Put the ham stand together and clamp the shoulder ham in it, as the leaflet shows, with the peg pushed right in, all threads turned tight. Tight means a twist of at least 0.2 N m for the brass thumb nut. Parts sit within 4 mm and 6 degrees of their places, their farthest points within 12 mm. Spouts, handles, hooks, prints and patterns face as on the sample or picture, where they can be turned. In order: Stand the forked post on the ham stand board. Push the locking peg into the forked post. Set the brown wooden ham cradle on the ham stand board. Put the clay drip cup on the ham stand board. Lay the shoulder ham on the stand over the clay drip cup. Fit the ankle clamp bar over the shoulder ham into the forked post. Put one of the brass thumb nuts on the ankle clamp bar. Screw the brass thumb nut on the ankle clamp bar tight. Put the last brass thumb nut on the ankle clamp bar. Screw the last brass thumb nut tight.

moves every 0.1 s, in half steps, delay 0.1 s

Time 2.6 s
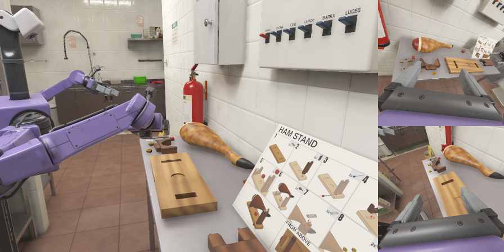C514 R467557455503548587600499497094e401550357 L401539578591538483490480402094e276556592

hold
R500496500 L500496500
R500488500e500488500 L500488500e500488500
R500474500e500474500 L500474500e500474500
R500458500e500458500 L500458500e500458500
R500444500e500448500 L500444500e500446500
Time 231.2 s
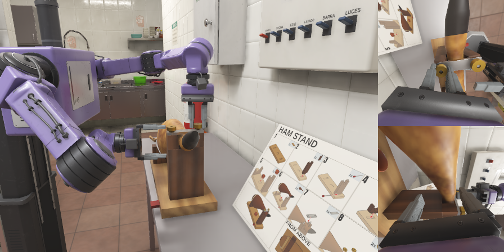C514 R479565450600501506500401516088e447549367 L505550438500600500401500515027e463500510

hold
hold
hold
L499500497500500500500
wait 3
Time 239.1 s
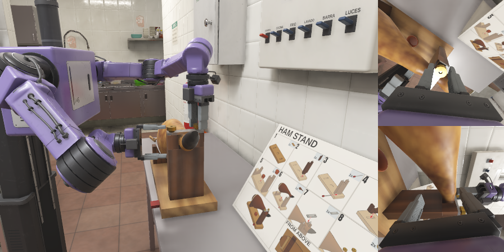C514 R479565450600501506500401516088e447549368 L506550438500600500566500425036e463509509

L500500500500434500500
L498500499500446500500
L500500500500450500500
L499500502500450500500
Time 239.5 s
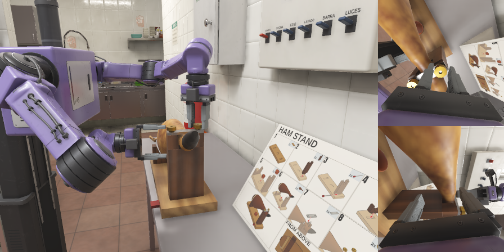C514 R479565450600501506500401516088e447549368 L505550438500600500590500456036e463511508

L499500502501450498500
L499500502500450500500
L500500500500450500500
L500500500500450500500
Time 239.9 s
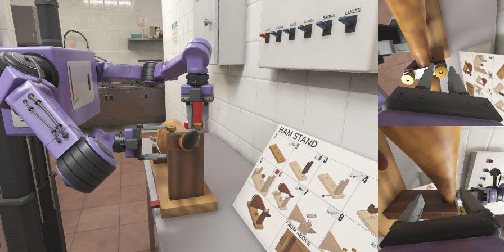C514 R479565450600501506500401516088e447549368 L505550438500600500598500482036e463512508

L500500500500450500500
L500500500500450500500
L498500499500444500500
L500500500500444500500
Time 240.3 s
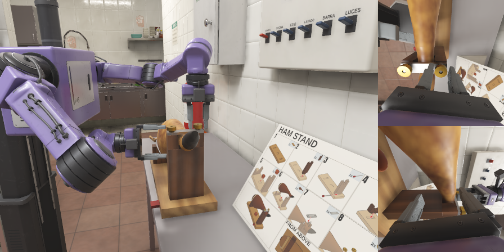C514 R479565450600501506500401516088e447549368 L505550438500600500600500509036e463513508

L500500500500476500500
L500500500500520500484
L500500500500574500500
L500500500500612500500e502486504
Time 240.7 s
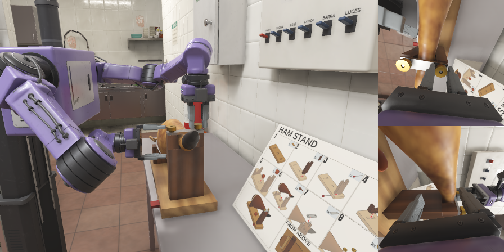C514 R479565450600501506500401516088e447549368 L505550438500600500598500519027e463514507

L500500500500636500500
L500500500500642500500
L500500500500620500491
L502500501500592500500
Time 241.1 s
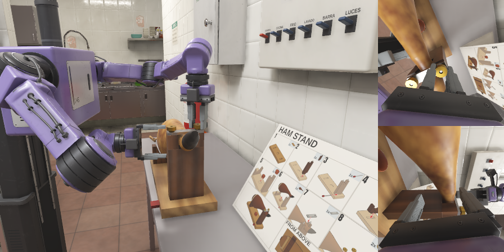C514 R479565450600501506500401516088e447549368 L505550438500600500587500451027e463511508

L502498501500566500500
L502498501500556500500
L502498501500550500500
L502498501500550500500
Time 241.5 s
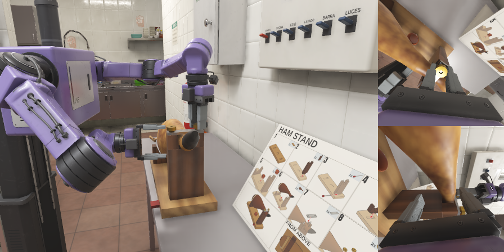C514 R479565450600501506500401516088e447549368 L505550438500600500562500421027e463509509

L502498501500550500500
L503498499500550500500
L503500499500550500500
L503500499500548500500
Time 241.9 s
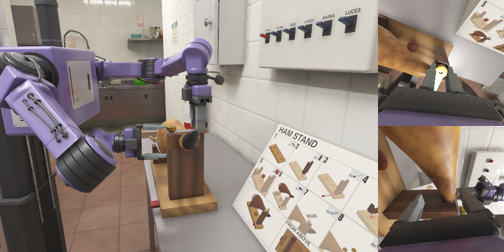C514 R479564450600501506500401516088e447549368 L505550438500600500538500407027e463508510

L503500499500548500500
L503500499500554500500
L503500499500580500500
L503500499500610500500
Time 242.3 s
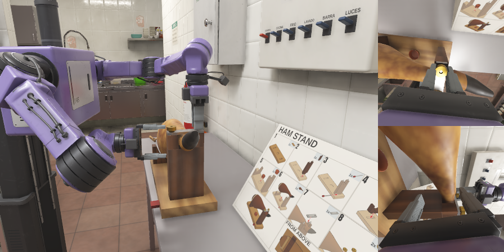C514 R479564450600501506500401516088e447549368 L505550438500600500511500401027e463506510

L503500499500634500500
L503500499500644500500e499482502
L501500498500650500500
L501500498500650500500
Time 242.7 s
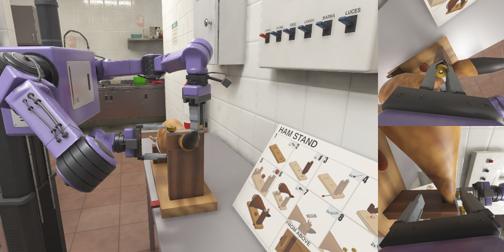C514 R479565450600501506500401516088e447549368 L505550438500600500444500417027e463504510

L501500498501652498500
L501500498501648498500
L501500498501628498500
L501500498501602498500
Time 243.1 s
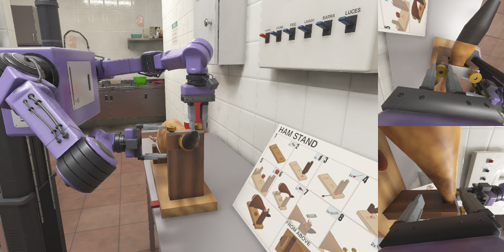C514 R479565450600501506500401516088e447549368 L505550438500600500401500483027e463500510

L501500498501564498500
L501500498501534498500
hold
hold
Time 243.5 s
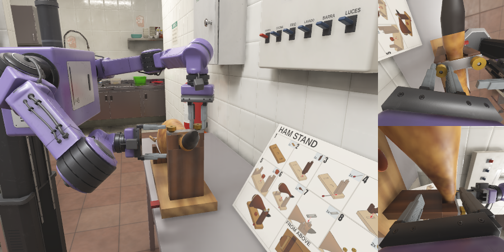C514 R479565450600501506500401516088e447549367 L505550438500600500402500519027e463499510

hold
hold
L499500497501476498510
L499500497501450498500
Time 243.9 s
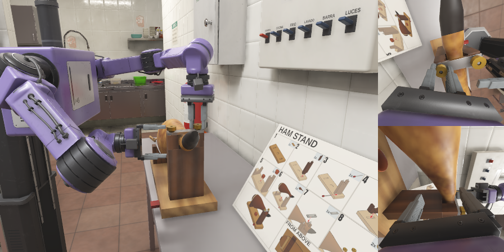C514 R479565450600501506500401516088e447549367 L505550438500600500402500521028e463499510

L499500497500412500500e502516497
L500498500500382500500
L501500503500362500500
L501498503501354498500
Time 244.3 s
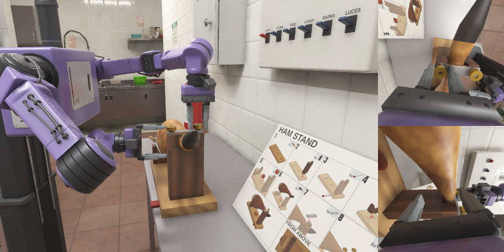C514 R479565450600501506500401516088e447550367 L505550438500600500401500483037e463500510

L500500500501350498500
L500500500499350497500
L498500499499350497500
L500500500498350499500e502528501
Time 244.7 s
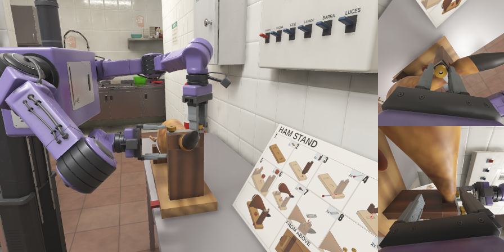C514 R479565450600501506500401516088e447550367 L505550438500600501452501412037e463503510

L500500500500348500500
L500500500500348500500
L500502500500348500500
L500500500500354500500
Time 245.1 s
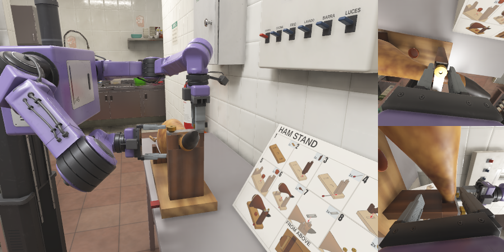C514 R479565450600501506500401516088e447549368 L505550438500600500532500405037e463507509

L500500500500380500500
L500500500500410500500
L498500499500434500500
L498500499500446500500
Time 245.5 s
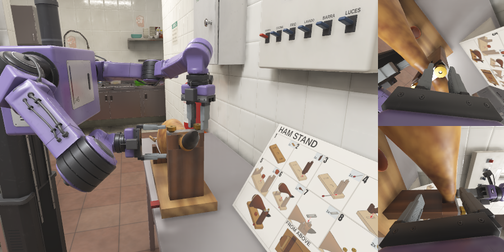C514 R479565450600501506500401516088e447549368 L506550438500600500582500443037e463510509

L500498500500450500500
L499500502500450500500
L499500502500450500500
L499500502500450500500
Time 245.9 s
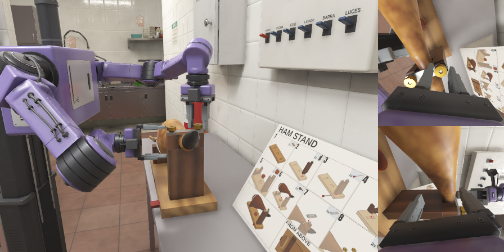C514 R479565450600501506500401516088e447549368 L505550438500600500595500468037e463511508

L500500500500450500500
L500500500500450500500
L500500500500450500500
L500500500501450498500
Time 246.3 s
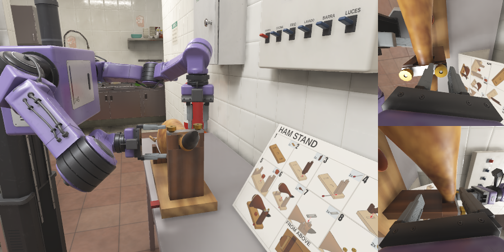C514 R479565450600501506500401516088e447549368 L505550438500600500600500495037e463512508

L500500500500444500500
L500500500500444500500
L500500500500474500500
L500500500500520500484e500502500
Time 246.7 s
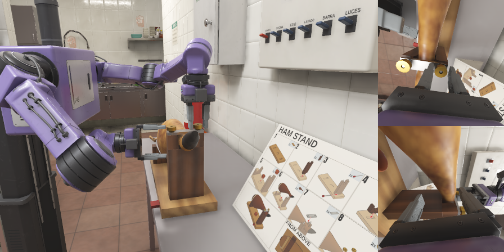C514 R479565450600501506500401516088e447549368 L505550438500600500597500525037e463514508

L500500500500574500500
L500500500500614500500
L500500500500636500500
L500500500500642500500
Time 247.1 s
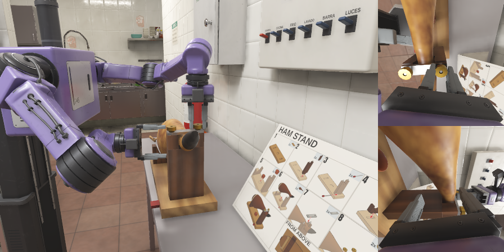C514 R479565450600501506500401516088e447549367 L505550438500600500599500488029e463513508

L500500500500620500500
L502500501500592500490
L502500501500566500500
L502500501500554500500
